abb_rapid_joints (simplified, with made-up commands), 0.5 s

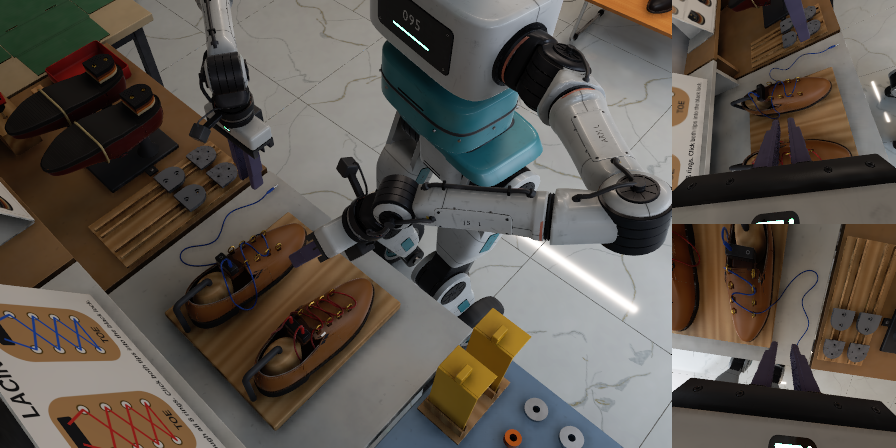R joints 98 20 -95 88 97 -87 56, 483 -58 154, 1 1 -100, 20 -98 0, 24. L joints 113 62 -117 117 94 -41 -32, 505 168 178, 40 -46 -79, -92 -18 -36, 15. Torso joints 358. Base. Camera 737 680 1071, -29 -49 -82, -82 57 -4
T_ROB_R: MoveAbsJ [98.0,20.2,-95.3,88.0,97.0,-87.0,55.6], v10, fine, tool0;
T_ROB_R: g_MoveTo 24.4;
T_ROB_L: MoveAbsJ [112.7,61.8,-117.2,116.5,94.3,-41.4,-32.4], v10, fine, tool0;
T_ROB_L: g_MoveTo 14.9;
Set_torso [358.4];
Set_base [0.0,0.0,0.0];

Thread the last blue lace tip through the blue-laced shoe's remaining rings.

T_ROB_R: MoveAbsJ [90.8,31.9,-101.0,103.8,88.3,-79.5,60.3], v300, fine, tool0;
T_ROB_L: MoveAbsJ [112.8,61.8,-117.2,116.5,94.3,-41.5,-32.4], v10, fine, tool0;
Set_torso [357.5];
